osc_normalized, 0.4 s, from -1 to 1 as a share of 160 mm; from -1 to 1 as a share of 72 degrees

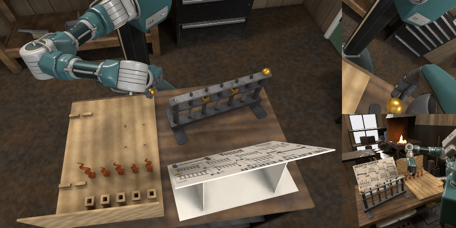R 396 -287 201, 10 10 -99, -66 75 1, 22, tips 15 27 124, 24 64 125, 6 63 125, -10 42 57, -22 41 51. Base. Camera 799 -569 823, -39 36 -85, 72 70 -4

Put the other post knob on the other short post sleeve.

[0.398, 0.196, 0.109, 0.000, -0.002, 0.001, 0.85, 0.000, 0.000, 0.000, 0.000, 0.000, 0.000, 0.000, 0.000, 0.000, 0.001, 0.007, -0.007, 0.000, 0.000, 0.000, 0.000, 0.000, 0.000]
